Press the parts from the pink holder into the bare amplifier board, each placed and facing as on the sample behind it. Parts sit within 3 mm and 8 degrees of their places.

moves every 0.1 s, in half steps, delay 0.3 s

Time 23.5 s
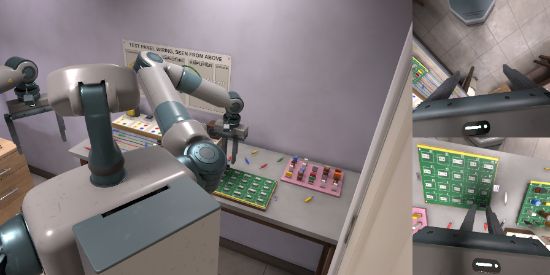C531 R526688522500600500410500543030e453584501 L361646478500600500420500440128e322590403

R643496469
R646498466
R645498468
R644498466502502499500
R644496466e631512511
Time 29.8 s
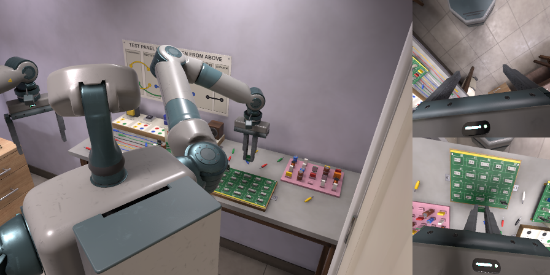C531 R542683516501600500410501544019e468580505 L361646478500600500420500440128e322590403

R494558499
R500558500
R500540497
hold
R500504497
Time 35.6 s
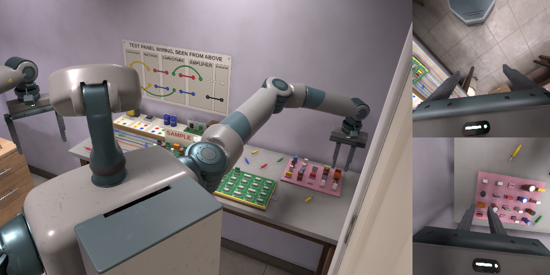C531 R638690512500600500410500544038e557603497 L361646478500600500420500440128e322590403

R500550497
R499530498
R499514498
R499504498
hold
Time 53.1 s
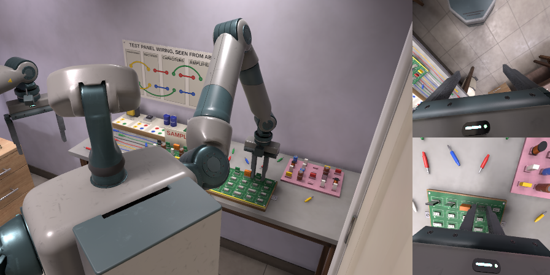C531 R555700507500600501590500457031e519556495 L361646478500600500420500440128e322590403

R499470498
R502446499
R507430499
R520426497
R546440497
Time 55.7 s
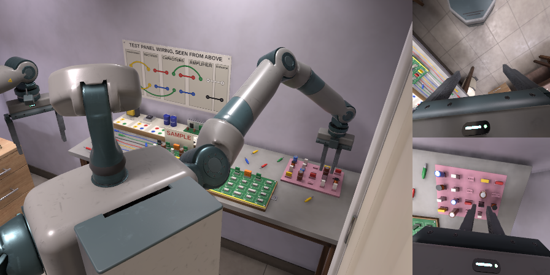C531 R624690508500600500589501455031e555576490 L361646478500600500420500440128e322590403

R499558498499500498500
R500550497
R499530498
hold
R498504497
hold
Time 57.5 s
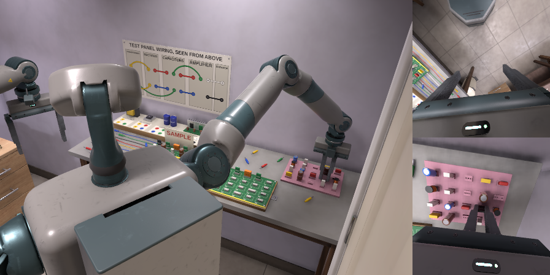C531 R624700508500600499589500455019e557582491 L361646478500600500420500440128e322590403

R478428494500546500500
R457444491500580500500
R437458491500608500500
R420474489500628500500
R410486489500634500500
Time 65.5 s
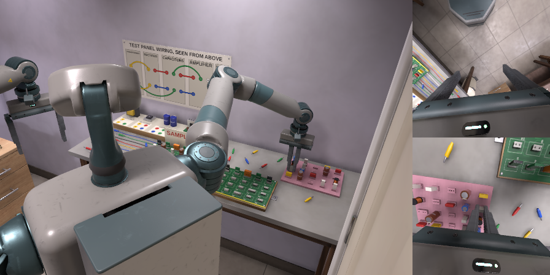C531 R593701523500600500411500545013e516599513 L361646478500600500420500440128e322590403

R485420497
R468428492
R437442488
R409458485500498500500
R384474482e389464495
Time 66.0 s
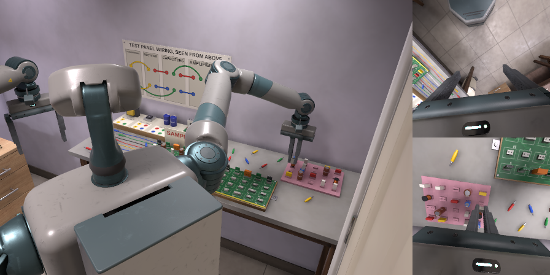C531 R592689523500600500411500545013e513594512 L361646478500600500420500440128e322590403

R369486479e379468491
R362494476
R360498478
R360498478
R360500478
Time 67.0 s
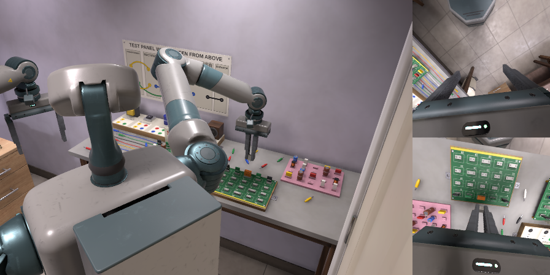C531 R543683517501600500410501544013e468583506 L361646478500600500420500440128e322590403

R423516487
R454534490
R478550494500500500500
R493560498e497540512
R499558498
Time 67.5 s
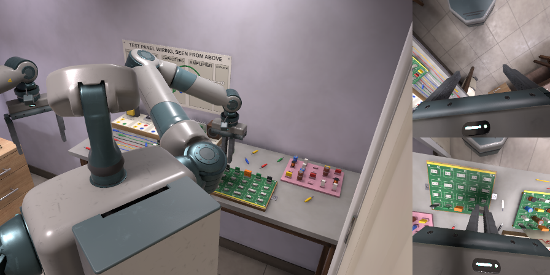C531 R521684513500600500410500544013e447581497 L361646478500600500420500440128e322590403

R500542497
hold
hold
hold
hold
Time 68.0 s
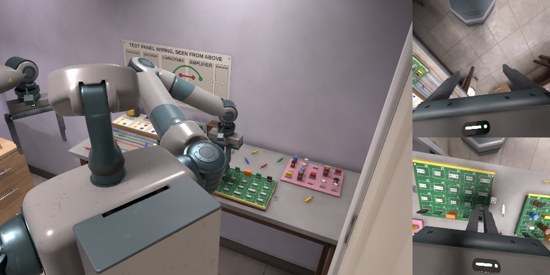C531 R520695513500600500410500544013e446588498 L361646478500600500420500440128e322590403

R502502499
R500508500
R499514498
R499518498
R498524497
R498530497
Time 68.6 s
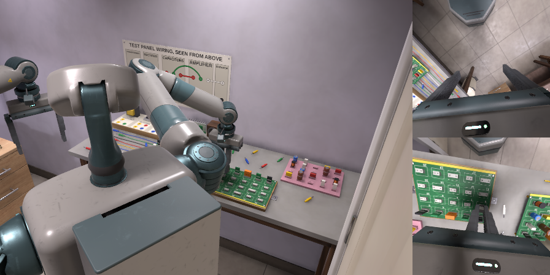C531 R520696513500600500410500544013e446590499 L361646478500600500420500440128e322590403

R498530497
R498526497
hold
hold
R498510497
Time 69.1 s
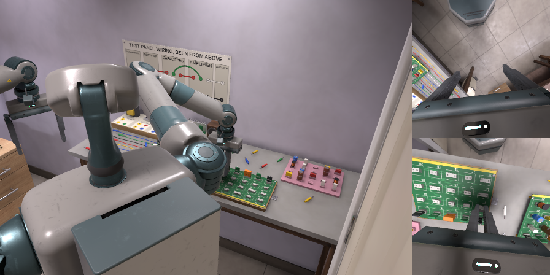C531 R520699513501600501410500544013e446592499 L360646478500600500420500440128e322590403

R500502497498500501514
R500500497
hold
hold
R499488496
R500470497
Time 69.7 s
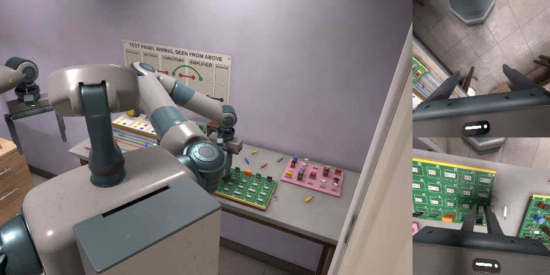C531 R519700513500600500410500544027e446593500 L361646479500600500420500440128e322590403

R502446499
R509430498
R520426497500500500505
R546442494e535460506
R575462495
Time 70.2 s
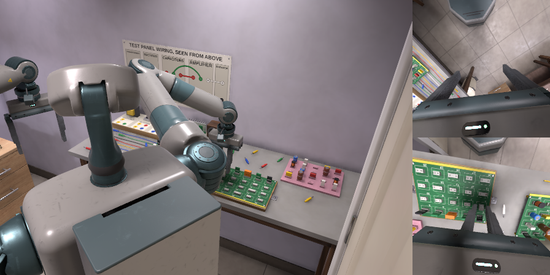C531 R520694513500600500410500544027e446590499 L361646478500600500420500440128e322590403

R603482492
R623492492
R633496492
R635498491
R637498489e627510535
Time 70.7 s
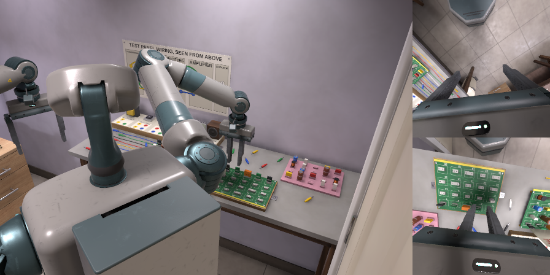C531 R532685513500600500410500544032e454582501 L361646478500600500420500440128e322590403

R637498489
R635498491
R635498491502502499500
R635498491
R635500491
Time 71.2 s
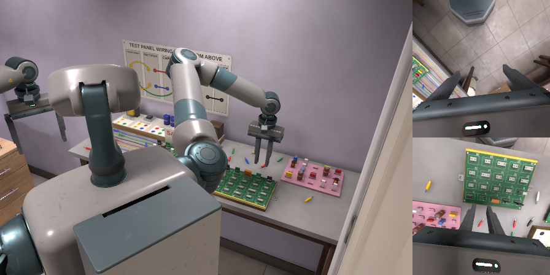C531 R560685511500600500410500544032e480583509 L361646478500600500420500440128e322590403

R628510491
R616522493
R592526494
R569522494
R539512495
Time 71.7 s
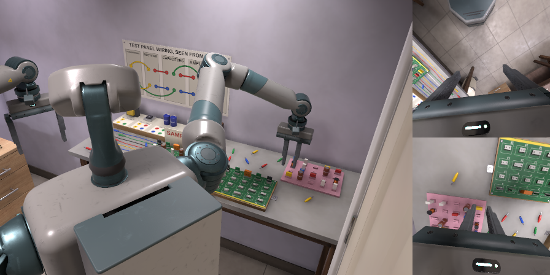C531 R587686510499600500410499544032e506588512 L361646478500600500420500440128e322590403

R518504496
hold
hold
hold
hold
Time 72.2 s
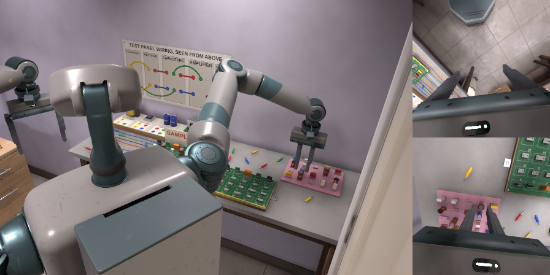C531 R599690509500600500410500544032e520592511 L361646478500600500420500440128e322590403

R500526497
R500550497
R500560497
R500550497
R500532497
hold
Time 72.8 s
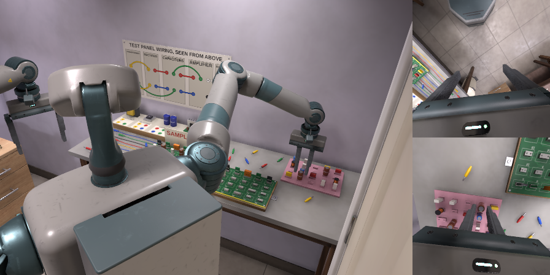C531 R599695509500600500410500544032e520594511 L361646478500600500420500440128e322590403

hold
hold
R498498497500502500468
hold
hold
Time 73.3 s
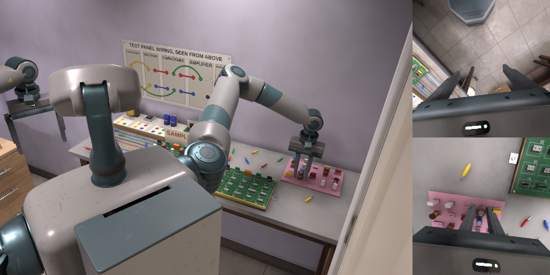C531 R599700510500600500410500544032e522598511 L361646478500600500420500440128e322590403

R500498497
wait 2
R500486497
R500470497
R499446498e488470497
R496426498
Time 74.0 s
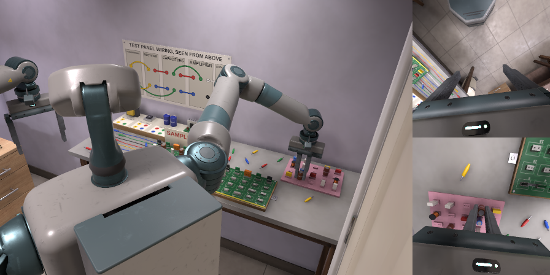C531 R599701509500600500411500545020e522598511 L361646478500600500420500440128e322590403

R486422498
R472428497
R443444496
R415458496498498501500
R391474494
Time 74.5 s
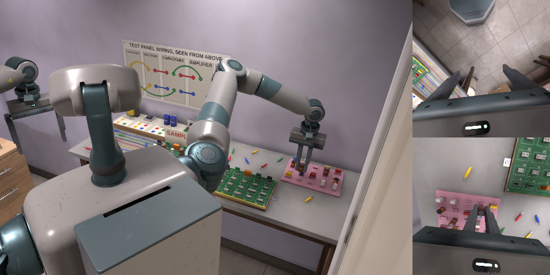C531 R598689509500600500411500545020e519592511 L361646478500600500420500440128e322590403

R378486494
R373494493
R368498494
R368498494
R368498494e374486479
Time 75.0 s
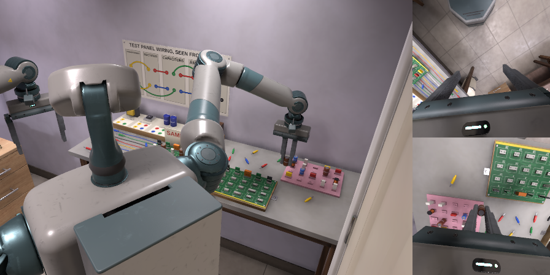C531 R579683509500600500410500544020e502585511 L361646478500600500420500440128e322590403

R368498494e374486472
R371496495e374488466
R375498494500498500500e379494463
R385498493
R405506496
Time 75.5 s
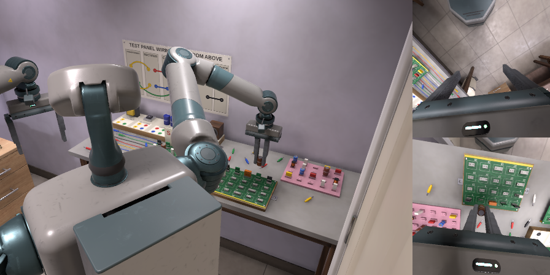C531 R552683509500600500410500544020e477582508 L361646478500600500420500440128e322590403

R428516496
R456534496
R480548498
R493558498
R500558497
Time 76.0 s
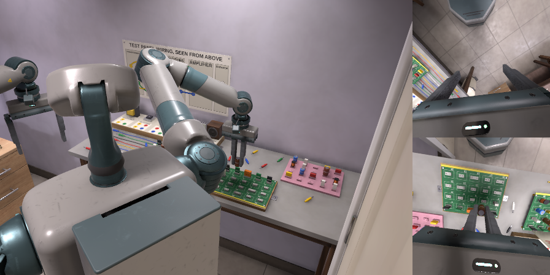C531 R531684508501600500410501544020e455582501 L361646478500600500420500440128e322590403

R500542497
hold
hold
hold
R500498497
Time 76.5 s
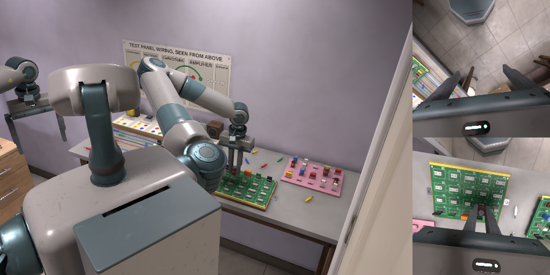C531 R530695508500600500410500544020e454589503 L361646479500600500420500440128e322590403

hold
R500500497
R500506497
R500510497
R498516497e501506502
R498520497e502512503
R495528497
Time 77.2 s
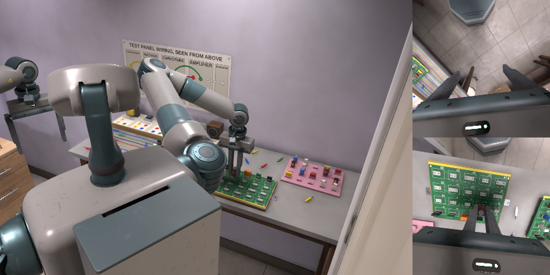C531 R530696508500600500410500544020e454591503 L361646478500600500420500440128e322590403

R495530497
R496526495
hold
hold
hold
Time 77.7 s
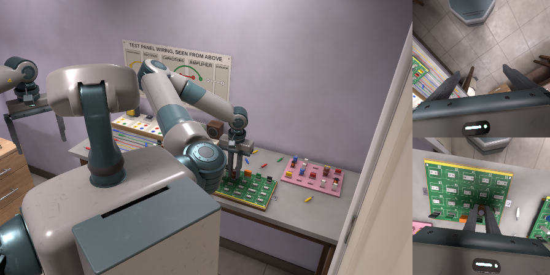C531 R530699508501600501410501544020e455592504 L361646478500600500420500440128e322590403

R499510496
R500502497498500501514
R500500497
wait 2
R499490496
R499470496
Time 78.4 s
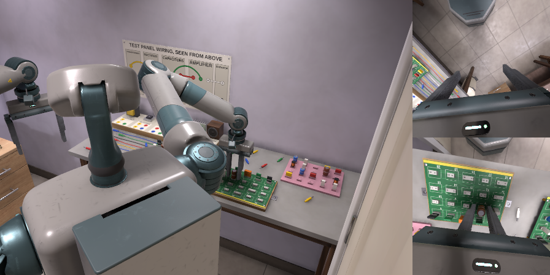C531 R530700508500600500410500543034e455593504 L361646478500600500420500440128e322590403

R499446498
R499428498
R500426497
R509442498
R521460501498500501489
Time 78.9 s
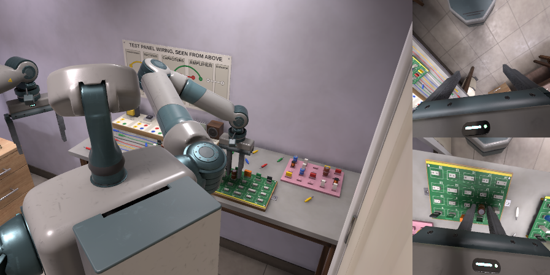C531 R530697508500600500410500544034e455590503 L361646478500600500420500440128e322590403

R546480510
R575490518e568500528
R603496524e595506537
R621498527e612510539
R629498528502502499500
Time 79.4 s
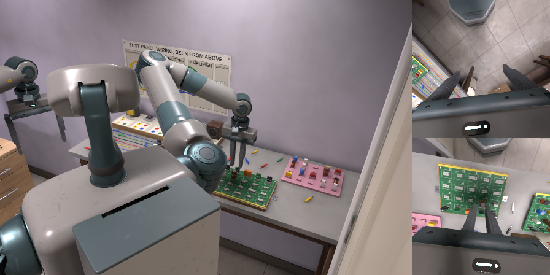C531 R533685509500600500410500543023e456583502 L361646478500600500420500440128e322590403

R632498529
R633498530
R633498530
R635498529
R635498529
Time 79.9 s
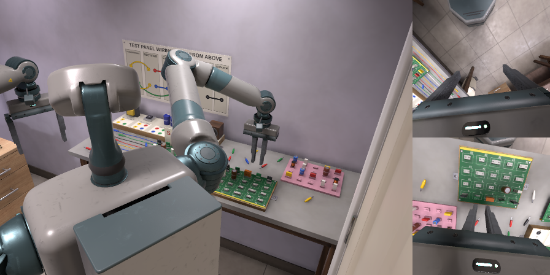C531 R556685515500600499410500544023e478585510 L361646478500600500420500440128e322590403

R635498529
R632500529
R623510528
R612522526
R590526521
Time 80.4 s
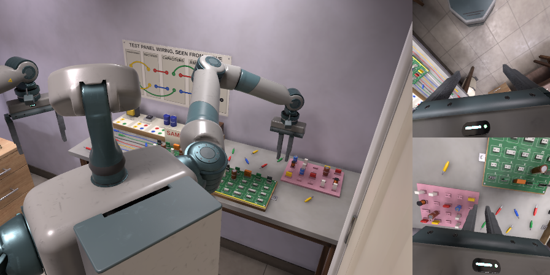C531 R581685521500600499410500544023e504591513 L361646478500600500420500440128e322590403

R567524514503502500500
R539514508
hold
R504498499502500499500
hold
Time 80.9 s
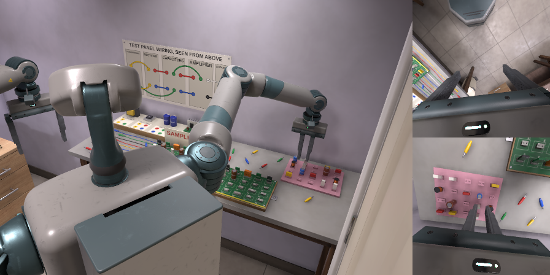C531 R605689527500600499410500544023e526599511 L361646478500600500420500440128e322590403

hold
hold
R499524498
R499548498e508524501
R499558498e513526500
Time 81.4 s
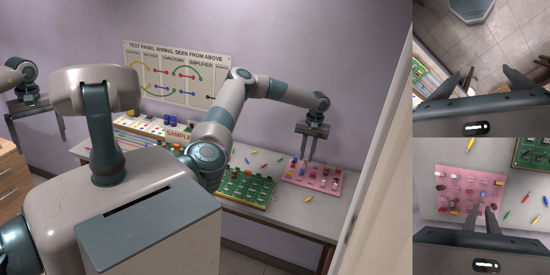C531 R608690527500600500411500545023e528600510 L361646478500600500420500440128e322590403

R500550500
R500530497
R499516498
R500504497
hold
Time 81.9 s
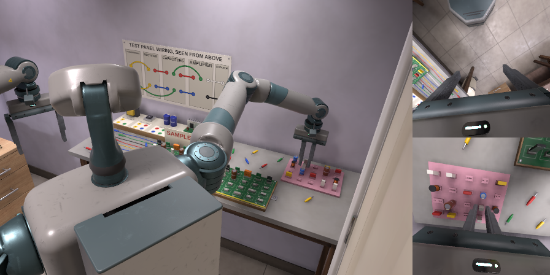C531 R608698527500600500411500545023e529603510 L361646478500600500420500440128e322590403

hold
R499498498500500500477
hold
hold
hold
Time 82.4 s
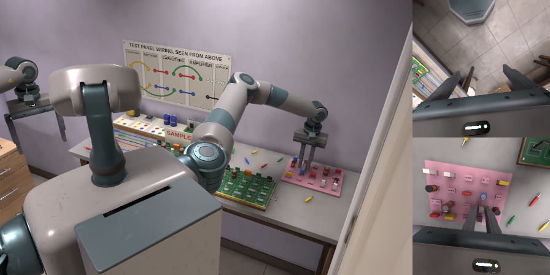C531 R608701527500600500411500545023e530604510 L361646478500600500420500440128e322590403

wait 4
R499496496
hold
hold
hold
R498484497
R498468497
R498444497
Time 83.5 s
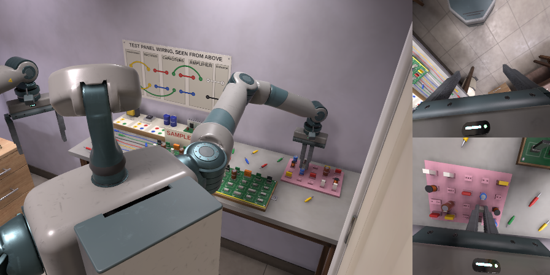C531 R607701527500600500411500545013e530604510 L361646478500600500420500440128e322590403

R498426497
R488422491
R472428487
R444444478
R417458469
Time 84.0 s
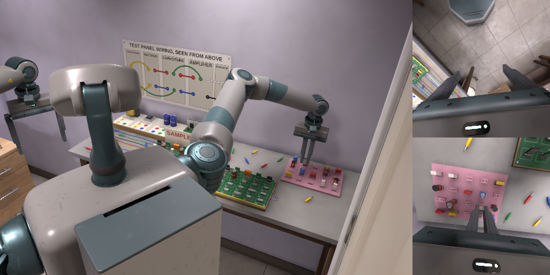C531 R607692527500600500411500545013e528600510 L361646478500600500420500440128e322590403

R394474459500498500500
R380486454
R375494451
R372498450
R372500450
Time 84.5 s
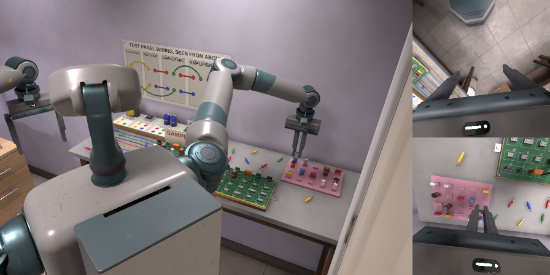C531 R593683522500600501410500545013e515592512 L361646478500600500420500440128e322590403

R371498449e380474487
R369498450e381476481
R372498450e380478477
R376498452e385484473
R387500457e391490471
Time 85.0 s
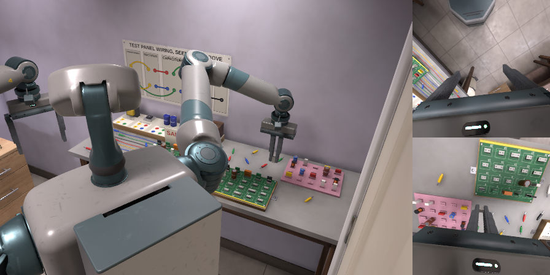C531 R567682513500600501410500544013e490586511 L361646478500600500420500440128e322590403

R408508463498498501500e412496475
R429516472
R458534482
R480550490
R493560495
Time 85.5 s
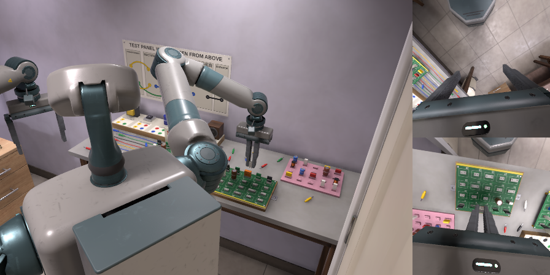C531 R544683505500600500410500544013e468582506 L361646478500600500420500440128e322590403

R499558496
R500540497
R500520497
hold
hold
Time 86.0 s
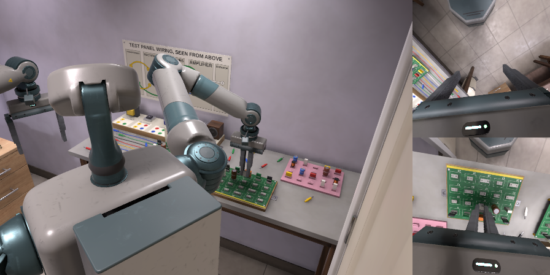C531 R540694503500600500410500543013e465588507 L361646479500600500420500440128e322590403

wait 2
R502502499
R502508499
R500514497
R499518498
R498524497
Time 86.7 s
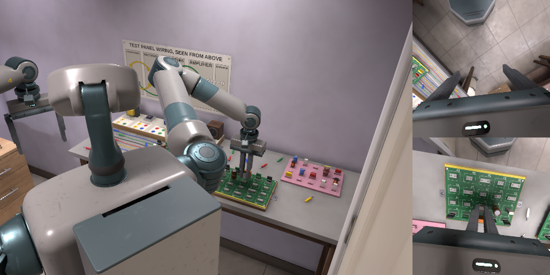C531 R540696503500600500410500543013e465590507 L361646478500600500420500440128e322590403

R496528498
R496528498
hold
R498518497
hold
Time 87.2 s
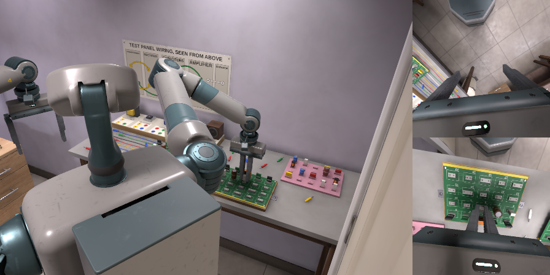C531 R540698503500600500410500543013e466592508 L361646478500600500420500440128e322590403

hold
R498510497
R500502497498500501514
R500500497
hold
hold
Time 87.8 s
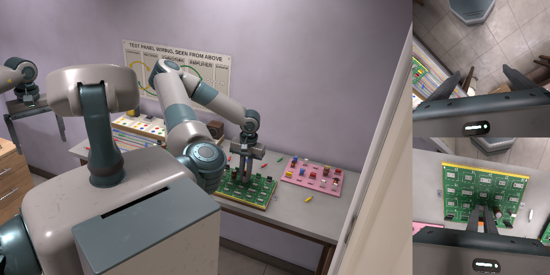C531 R540699503500600500410500543016e466593508 L360646478500600500420500440128e322590403

R499490496
R500470497e494476492
R502446499
R507428499
R518426501500500500505
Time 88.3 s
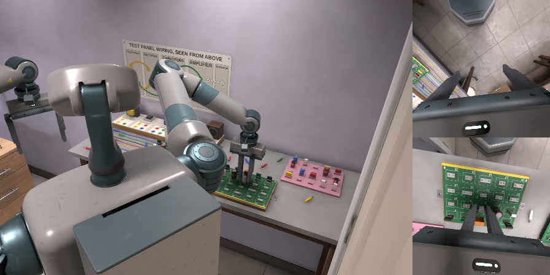C531 R540699503500600500410500543027e466593508 L361646478500600500420500440128e322590403

R547440504
R573460509
R601478512500502500500
R619490516
R628496517e620510523
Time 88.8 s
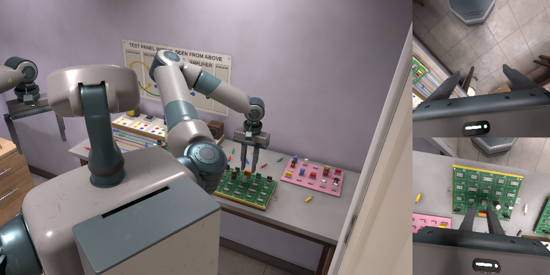C531 R545687504500600500410500543032e467585506 L361646478500600500420500440128e322590403

R632498519e622514519
R633498517e618520514
R633496517e616522508
R633496517e616526503
R630498517
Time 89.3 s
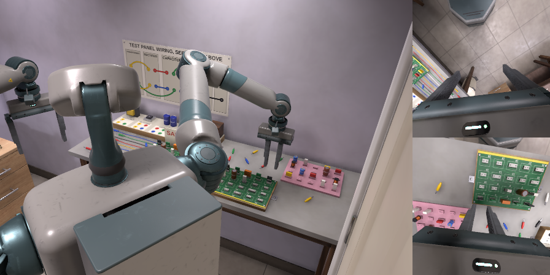C531 R569685508499600499410500544032e489585511 L361646478500600500420500440128e322590403

R632498516
R630498517
R632498519
R632500519503502498500
R625510516
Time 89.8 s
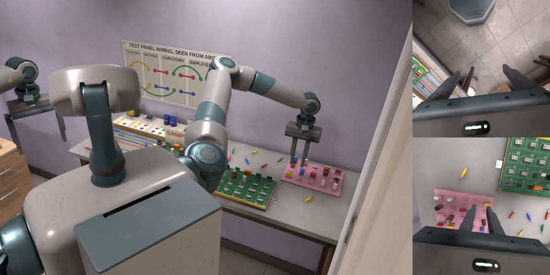C531 R596685512499600499410500544032e514590511 L361646478500600500420500440128e322590403

R612522513
R588526512
R566524509
R538514506
hold
